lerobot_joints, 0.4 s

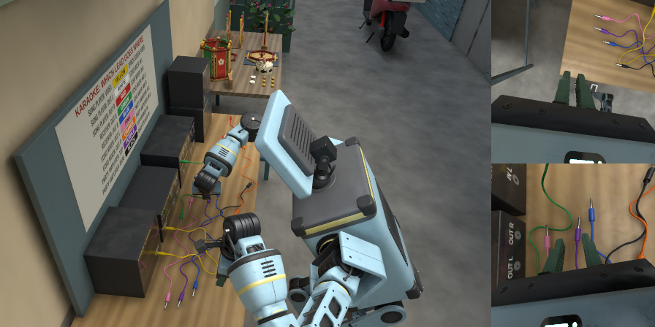R joints 136 25 -114 97 81 -104 149, 547 -238 857, 10 -61 -79, -99 -16 0, 30. L joints 145 70 -74 124 107 -108 58, 405 326 1058, 24 0 -97, 1 -100 0, 12. Torso joints 321. Base. Camera 312 960 1934, 5 -80 -60, -99 -10 4
{"right_j1.pos": 136.3, "right_j2.pos": 25.2, "right_j3.pos": -113.9, "right_j4.pos": 96.5, "right_j5.pos": 81.0, "right_j6.pos": -103.6, "right_j7.pos": 149.0, "right_grip.pos": 28, "left_j1.pos": 145.0, "left_j2.pos": 69.6, "left_j3.pos": -73.5, "left_j4.pos": 124.0, "left_j5.pos": 106.9, "left_j6.pos": -108.5, "left_j7.pos": 57.8, "left_grip.pos": 10, "t1.pos": 321.2, "forward.pos": 0.0, "left.pos": 0.0, "turn_left.pos": 0.0}

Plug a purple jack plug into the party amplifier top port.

{"right_j1.pos": 133.8, "right_j2.pos": 27.7, "right_j3.pos": -115.5, "right_j4.pos": 97.7, "right_j5.pos": 77.3, "right_j6.pos": -100.7, "right_j7.pos": 148.0, "right_grip.pos": 31, "left_j1.pos": 145.0, "left_j2.pos": 69.6, "left_j3.pos": -73.5, "left_j4.pos": 124.0, "left_j5.pos": 106.9, "left_j6.pos": -108.5, "left_j7.pos": 57.8, "left_grip.pos": 10, "t1.pos": 321.2, "forward.pos": 0.1, "left.pos": 0.0, "turn_left.pos": 0.0}
